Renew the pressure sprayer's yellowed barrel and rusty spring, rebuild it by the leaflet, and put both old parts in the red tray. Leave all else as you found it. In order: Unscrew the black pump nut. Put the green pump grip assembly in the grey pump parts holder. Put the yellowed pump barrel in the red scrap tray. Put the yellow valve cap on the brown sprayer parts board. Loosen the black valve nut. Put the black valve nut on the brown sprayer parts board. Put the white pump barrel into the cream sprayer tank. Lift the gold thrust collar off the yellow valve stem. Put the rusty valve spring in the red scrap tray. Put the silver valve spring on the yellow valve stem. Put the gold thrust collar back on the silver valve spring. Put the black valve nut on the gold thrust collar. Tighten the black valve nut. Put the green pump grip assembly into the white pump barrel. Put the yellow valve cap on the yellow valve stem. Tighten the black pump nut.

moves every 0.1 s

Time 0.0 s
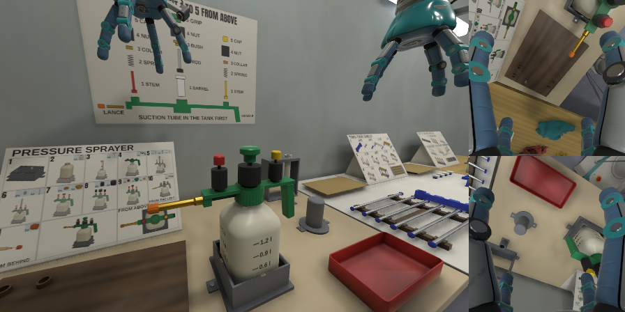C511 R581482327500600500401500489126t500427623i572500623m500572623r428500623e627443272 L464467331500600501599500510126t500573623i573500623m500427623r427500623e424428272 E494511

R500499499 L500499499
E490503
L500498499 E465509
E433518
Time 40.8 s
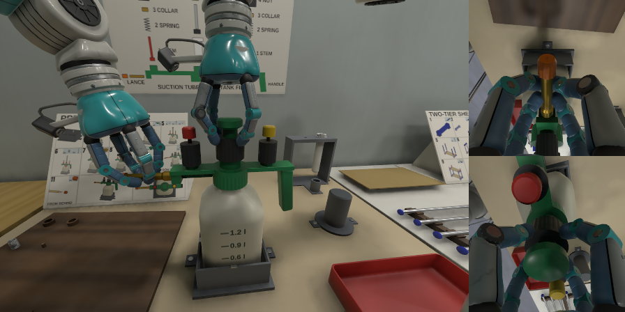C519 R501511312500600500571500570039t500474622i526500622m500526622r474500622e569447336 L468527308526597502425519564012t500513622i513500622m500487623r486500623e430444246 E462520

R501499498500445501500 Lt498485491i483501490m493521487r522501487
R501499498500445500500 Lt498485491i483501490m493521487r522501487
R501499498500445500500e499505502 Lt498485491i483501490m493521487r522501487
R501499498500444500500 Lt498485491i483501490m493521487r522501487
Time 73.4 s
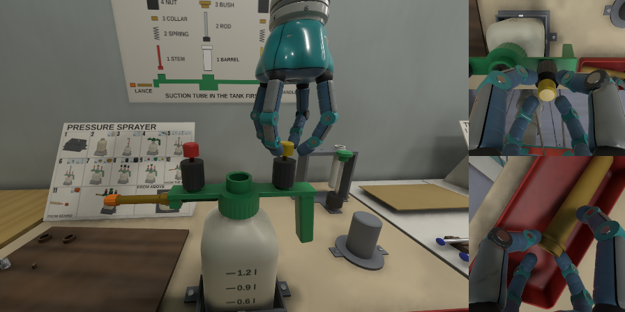C517 R587566276455589504510500600028t500481621i551500627m500523624r475500624e649471234 L522510301500600500567500574031t500522623i522500623m500478623r478500623e457429282 E502517

Ri509500499
Rt500493500i509500498m500505500
Rt500491502i509500498m500505500r499500500
Ri509500498
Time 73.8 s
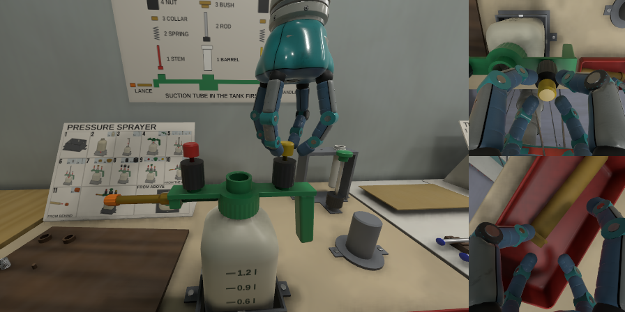C517 R587566276455589504510500600042t500473621i561500625m500528623r475500624e649471234 L522510301500600500567500574031t500522623i522500623m500478623r478500623e457429282 E502517

Rt500496502i509500498
Ri509500497
Ri508500497
Ri508500497
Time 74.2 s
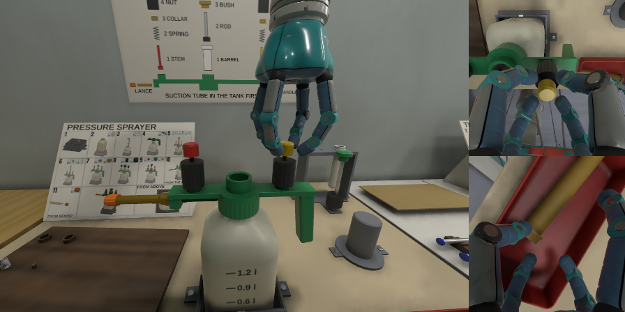C517 R587566276455589504510500600046t500470623i571500622m500530623r474500624e649471234 L522510301500600500567500574031t500522623i522500623m500478623r478500623e457429282 E502517

Ri508500497
Ri508500496
Ri508500496
Ri508500496
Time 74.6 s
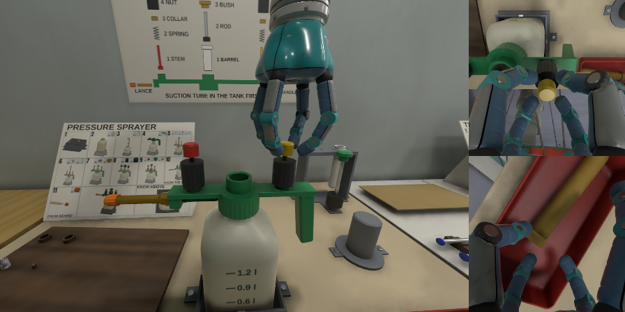C517 R587566276455589504510500600046t500470623i581500618m500530623r474500624e649471234 L522510301500600500567500574031t500522623i522500623m500478623r478500623e457429282 E502517

Ri508500495
Ri508500495
Rt500502500i480500507m500499500r498500499 Lt500495500i496500500m500505500r505500500
Ri473500508
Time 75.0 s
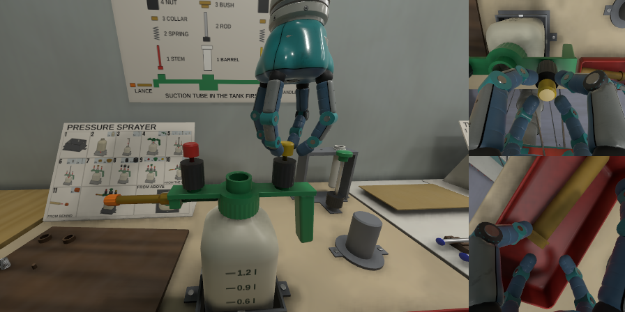C517 R587566276455589504510500600045t500471623i577500619m500529623r473500623e649471234 L522510301500600500567500574026t500519623i521500623m500480623r480500623e457429282 E502517

Rt500501500i475500507 Lt500495500i496500500m500505500r505500500
Ri483500502r499500500 Lt500495500i496500500m500505500r505500500
Ri486500501 Lt500495500i496500500m500505500r505500500
Ri488500500 Lt500495500i496500500m500505500r506500500
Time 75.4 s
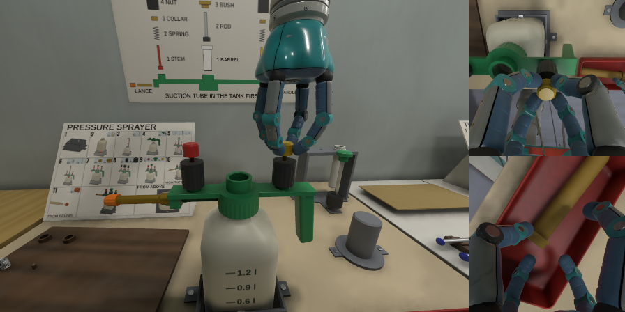C517 R587566276455589504510500600043t500472623i553500623m500529623r472500623e649471234 L522510301500600500567500574017t500514624i516500623m500484624r484500624e457429282 E502517

Ri488500500 Lt500500499i495500500m500500499r501500499
Ri488500500 Lt500497499i498500499m500504498r504500498
Ri488500500 Lt500491495i489500494m500514493r513500493
Ri488500500 Lt500485492i482500489m500522488r522500488
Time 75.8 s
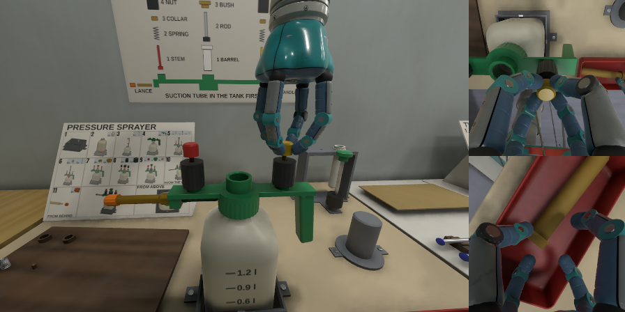C517 R587566276455589504510500600043t500472623i541500623m500529623r472500623e649471234 L521510301500600500567500574016t500514623i515500623m500484623r485500623e457429282 E502517

Ri488500500 Lt500487493i484500491m500520490r519500490
Rt500503499i497500499m500495498r504500499
R500495500t500500501i498500500m500499500r499500500
R500486500t500499500i496500500r499500500 L499497500
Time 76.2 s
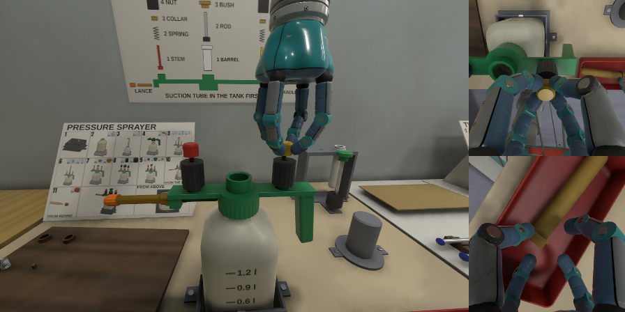C517 R587565276455589504510500600041t500473623i533500623m500527623r473500623e649470234 L521510301500600499567500574015t500513623i514500622m500485624r486500623e457429282 E502517

R500478499m500502501 L499495500
R500474499 L500493499i484500490m500521488r519500489
R500473499 L500489499t500486492i481500489m500523486r521500487
R500476500 L498487499t500488494i485500492m500520489r518500490
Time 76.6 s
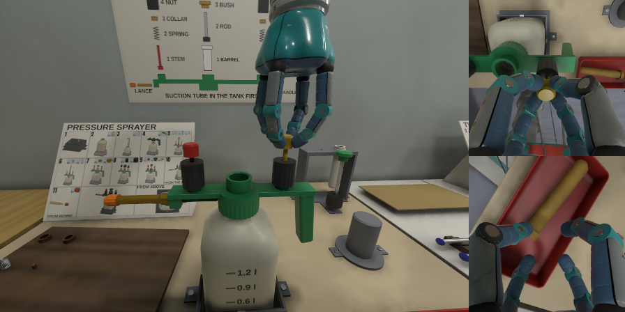C517 R587554276455589504510500600043t500471623i528500623m500528623r472500623e650464229 L521507301500600500567500574014t500513623i514500622m500485623r486500623e456428281 E502517

R500482500 L492485498
L478485494e480484494
R499497499 L461488490500501500500e466479492
L447492487e453480492
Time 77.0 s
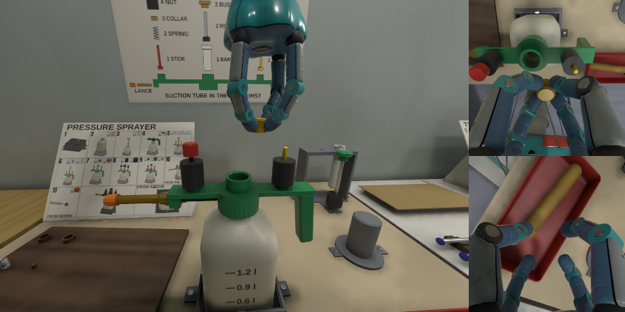C517 R587551276455589504510500600043t500471623i528500623m500528623r472500623e649462227 L509502298500600500568500573014t500513623i514500622m500485624r486500623e447422279 E502517

L440495486500501500500
L440497486
L444501486500501501500
L453507487499502501500t500487492i483500490m500522487r520500488
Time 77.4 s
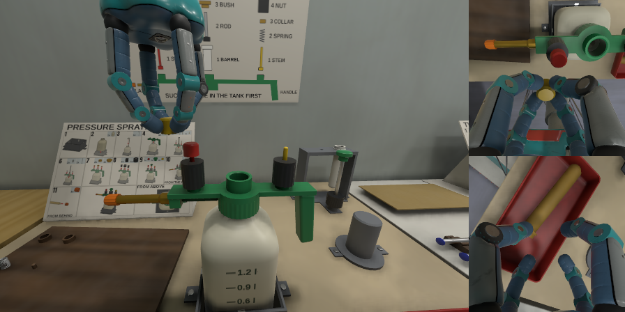C517 R587551276455589504510500600043t500471623i528500623m500528623r472500623e650462227 L485502293500600500569500572014t500513623i514500622m500485624r486500623e424416274 E502517

L457514489t500487493i483500491m500521488r519500489
L455525490500501500500t500488494i485499492m500520489r518499490e467506494
L451534489500501500500e467509494
L450537487
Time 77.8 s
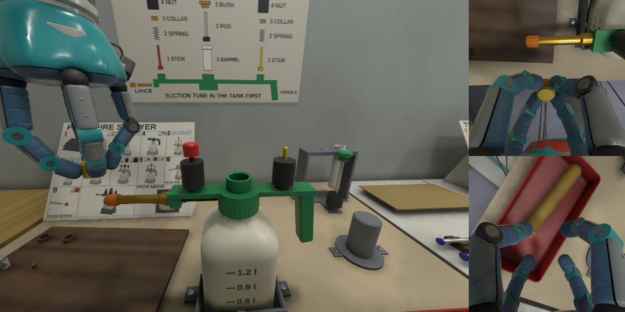C517 R587551276455589504510500600043t500471623i528500623m500528623r472500623e650462227 L465514288500600500571500571014t500513623i514500622m500485624r486500623e409419271 E502517

L451537487500502501500
L451538488e461525498
L454540488500502500500e454539498
R500499499 L458544489e455548498
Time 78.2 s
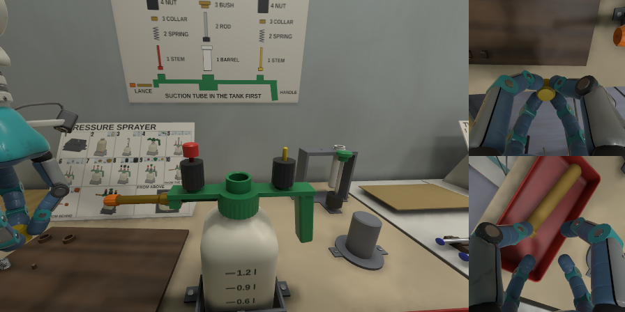C517 R587551276455589504510500600043t500471623i528500623m500528623r472500623e650462227 L445532284501600500572500569014t500513623i514500622m500485624r486500623e392430270 E502517

L467548492500501501500e468547503
L480555495500501501500e483550513
L491558498t500487492i483499490m500522487r520499488
L496556499501501500500t500485491i480499488m500524485r522499487
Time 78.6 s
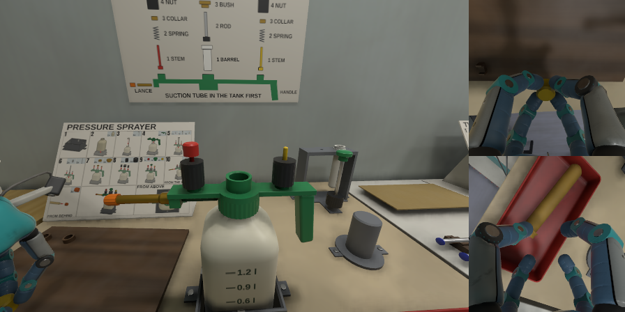C517 R587551276455589504510500600043t500471623i528500623m500528623r472500623e650462227 L437556282500600499573501568014t500512623i514500622m500485624r486500623e383451275 E502517

L498548499t500484490i478499487m500526483r524499485
L500535499501501500500i478499487r524499485
L500524500i478499487
L500514500i478499487r523499486e506511506
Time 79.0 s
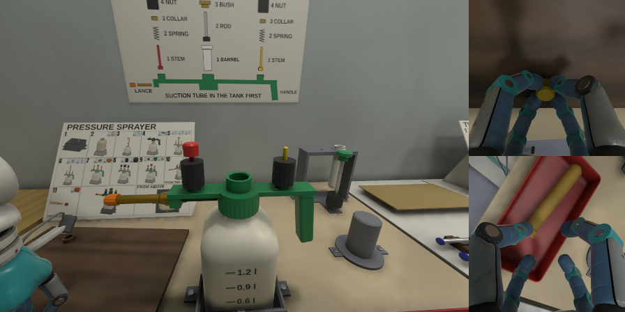C517 R587551276455589504510500600043t500471623i528500623m500528623r472500623e650462227 L437571282500600500574500567014t500512623i514500622m500485623r487500623e385465280 E502517

L500507500e504504504
L500502500e501503501
Re499499502 L500500499
Li478499486r523499486
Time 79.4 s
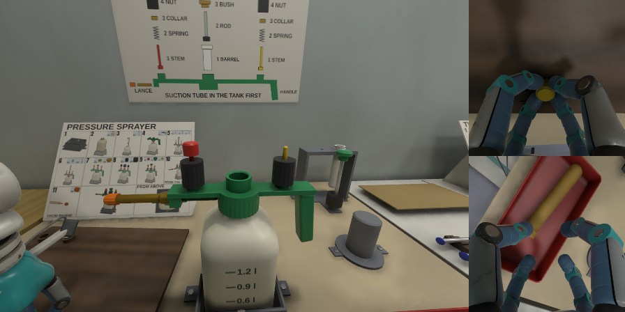C517 R587551276455589504510500600043t500471623i528500623m500528623r472500623e649462228 L437572282500600500574500567014t500512623i514500622m500485623r487500623e386466281 E502517

hold
hold
Li478499486r523499486
Lt500487493i481499489m500523487r520499489
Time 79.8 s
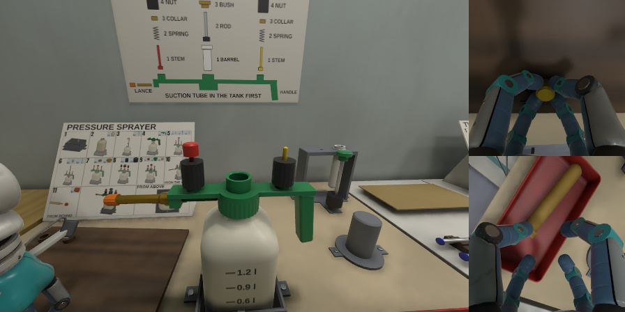C517 R587551276455589504510500600043t500471623i528500623m500528623r472500623e649462228 L437572282500600500574500567014t500512623i514500622m500485623r487500623e386466281 E502517

Lt500494497i491499496m500510495r509499496
Lt500501500i501500500m500499500r499500500
Lt500502500i502500500m500498500r498500500
L500499499t500503500i503500500m500497500r497500500
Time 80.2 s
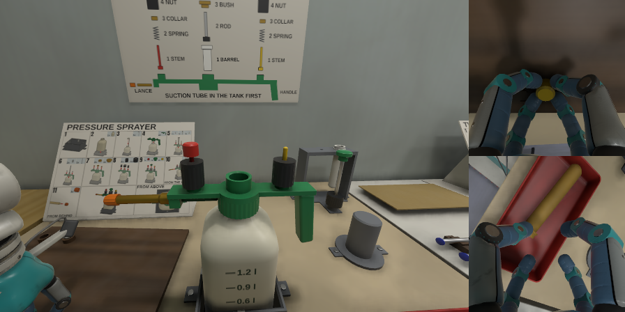C517 R587551276455589504510500600043t500471623i528500623m500528623r472500623e649462228 L437572282500600500574500567019t500515623i517500623m500483624r485500623e386466281 E502517

Lt500503500i503500500m500497500r497500500
Lt500510500i510500500m500491500r489500500
Li508500500
Lt500507500r493500500
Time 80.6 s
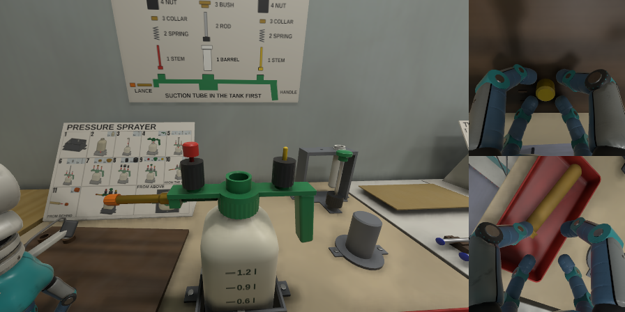C517 R587551276455589504510500600043t500471623i528500623m500528623r472500623e649462228 L437572282500600500574500567033t500523623i523500623m500476624r477500623e386466281 E502517

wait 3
L500498500
Lm500501499
L500498500
L500490499
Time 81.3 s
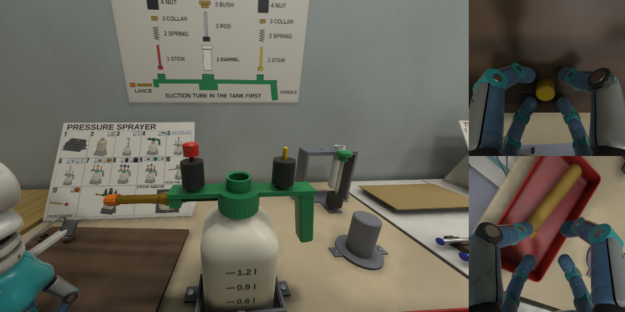C517 R587551276455589504510500600043t500471623i528500623m500528623r472500623e649462228 L437572282500600500574500567038t500526623i526500623m500474623r474500623e386466281 E502517

L500480499500501500500
L500470500500508500500e492479490
L501462500500517500500e490476486
L501452500500526500500
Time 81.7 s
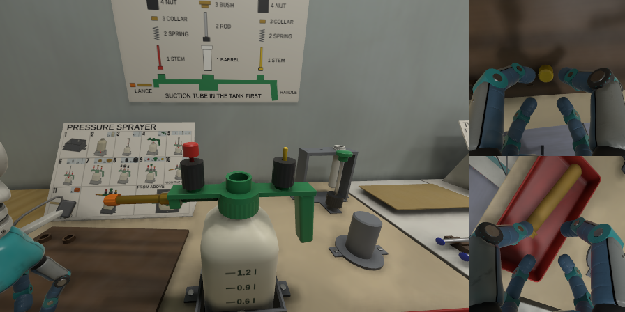C517 R587551276455589504510500600043t500471623i528500623m500528623r472500623e649462228 L437563282500600500579500561038t500526623i526500623m500475623r474500623e383458277 E502517

L502444500499533500500
L510440502499539500500
L519441504499543499500
L528447506499545499500e516468496
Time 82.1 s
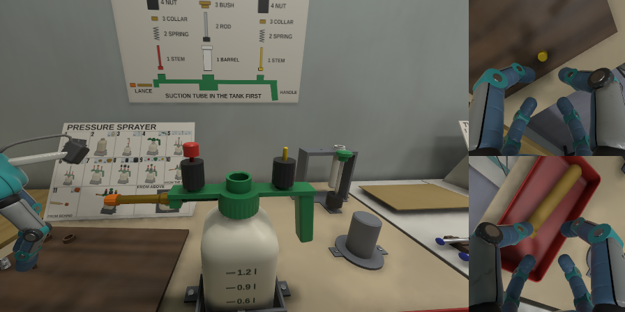C517 R587551276455589504510500600043t500471623i528500623m500528623r472500623e649462228 L440539283500600500599500515038t500526623i526500623m500475623r474500623e382442269 E502517

L535451508500547500500e524471504
L541456509500547500500e529477511
L543460510499546500500e530483514
L545463511499547499500e533487515
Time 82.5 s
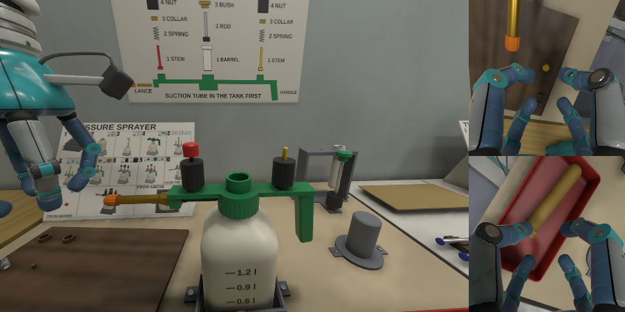C517 R587551276455589504510500600043t500471623i528500623m500528623r472500623e649462228 L457517287500600500581500442038t500526623i526500623m500475623r474500623e394431273 E502517

L546466511500546499500
L549470510500546499500
L551475511500546500500
L554484512500546500500e547505522
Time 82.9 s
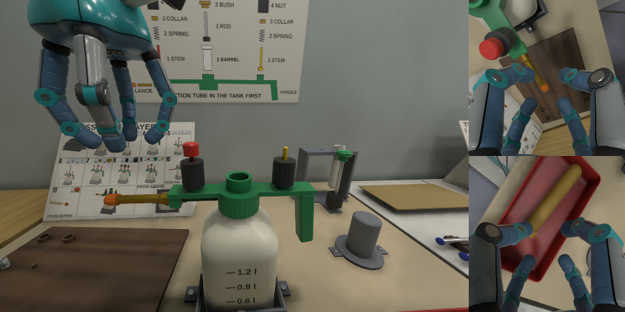C517 R587551276455589504510500600043t500471623i528500623m500528623r472500623e649462228 L478504291500600500525500403038t500526623i526500623m500475623r474500623e410429280 E502517

L557492513500545499500e551509521
L559497513500543499500e554514519
L559499513500541499500e555518516
L554500512500535499500e550517510
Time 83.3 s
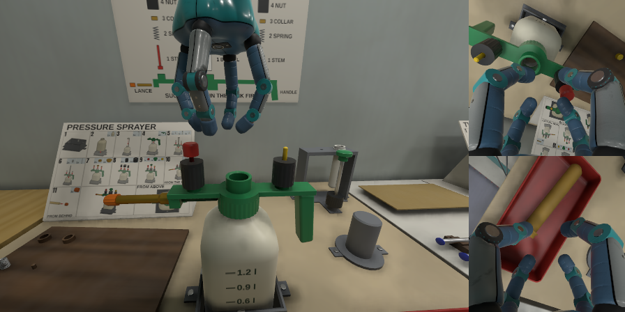C517 R587551276455589504510500600043t500471623i528500623m500528623r472500623e649462228 L503502297500600499463499407038t500526623i526500623m500475623r474500623e433435288 E502517

L547500510501529499500
L536500508501522500500
L526499506501515500500
L515499503500508500500
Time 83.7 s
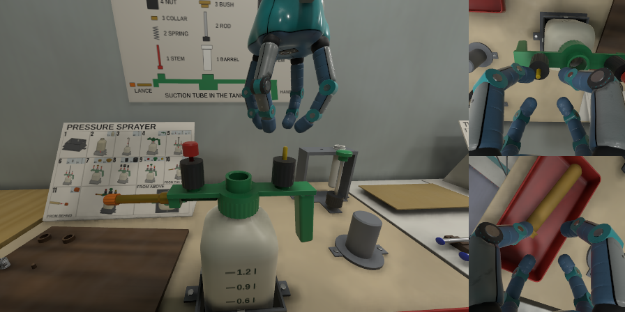C517 R587551276455589504510500600043t500471623i528500623m500528623r472500623e649462228 L520503301499600500434499425038t500526623i526500623m500475623r474500623e449440290 E502517

hold
hold
L499499499501500499500
hold
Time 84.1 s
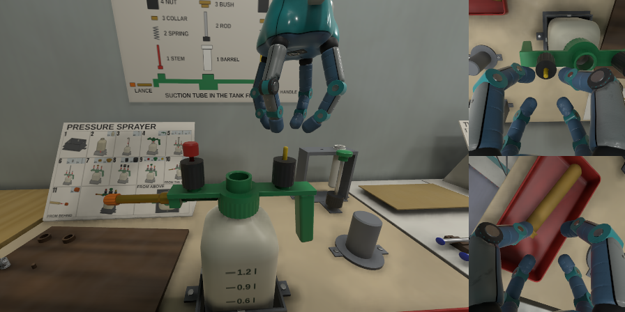C517 R587551276455589504510500600043t500471623i528500623m500528623r472500623e649462228 L521503301500600500432500427038t500526623i526500623m500475623r474500623e450441290 E502517

hold
L500499500500506500500
L500499500500514500500
L500500499500523500500
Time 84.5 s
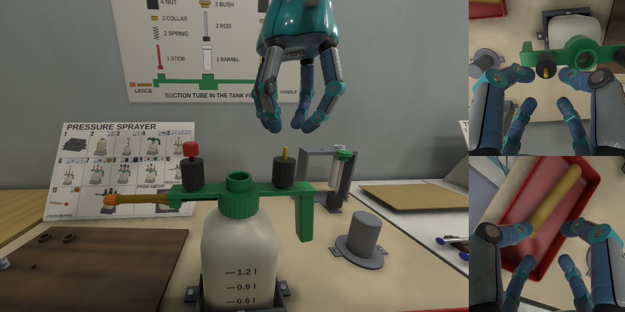C517 R587551276455589504510500600043t500471623i528500623m500528623r472500623e649462228 L521503301500600500425500434038t500526623i526500623m500475623r474500623e450441290 E502517

L501502499500529500500
L501507499500527500500
L500513499500521500500
L500520499500512500500e501511504
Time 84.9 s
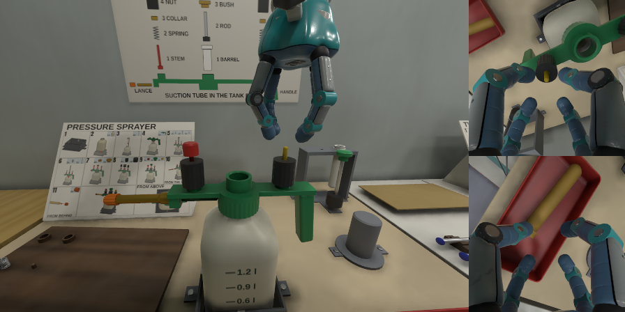C517 R587551276455589504510500600043t500471623i528500623m500528623r472500623e649462228 L522506301500600500406500466038t500526623i526500623m500475623r474500623e450446292 E502517

L500524499e502510503
L500522499
L500516499500500500500
L500508499
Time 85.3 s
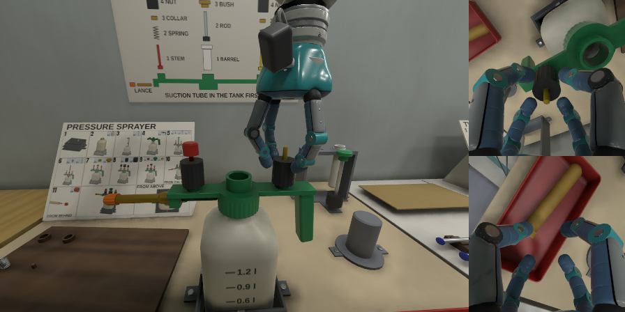C517 R587551276455589504510500600043t500471623i528500623m500528623r472500623e649461228 L522515301500600500405500470038t500526623i526500623m500475623r474500623e450450293 E502517

hold
hold
hold
L500499500500499500500t500495500i496500500m500504500r506500499
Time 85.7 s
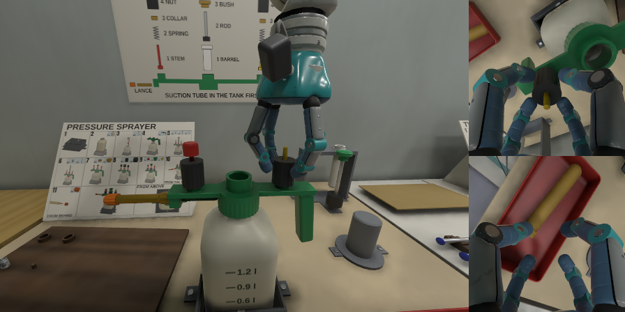C517 R587551276455589504510500600043t500471623i528500623m500528623r472500623e649461228 L522516301500600500405500470038t500526623i526500623m500475623r474500623e450450293 E502517

hold
L500499499500498500500t500495500m500504500r506500500
L500498499500495500500t500495500i496500500m500504500r505500500
L500498499500489500500t500500499i496500500m500504500r504500500
